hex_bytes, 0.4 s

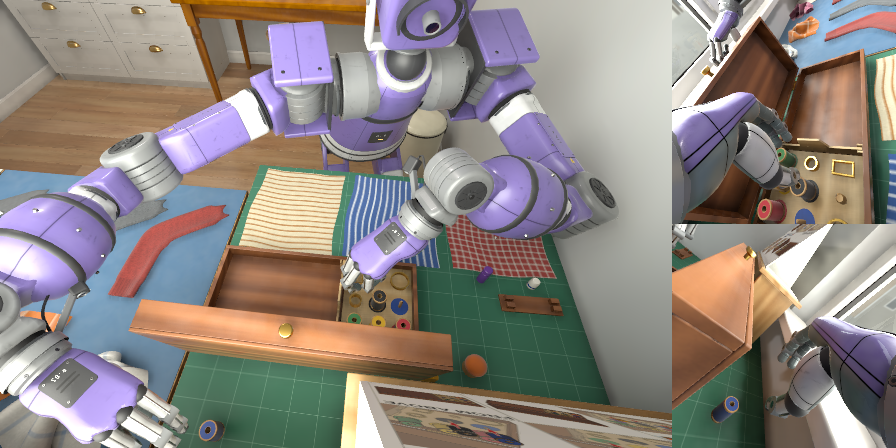R -224 459 28, 28 91 -30, 86 -37 -34, 49, tips 15 15 124, 24 79 125, 6 79 125, -10 41 66. L 55 491 246, -3 100 -2, 87 4 48, 37, tips 15 -21 125, 24 -73 126, 7 -73 126, -10 -40 66. Base. Camera 1379, 0 81 59, 100 0 0

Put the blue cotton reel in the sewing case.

85E7999B28008008007B48008008008008008008008008008008008008008008008008008009DB800800800800800800800800800800800800800800800
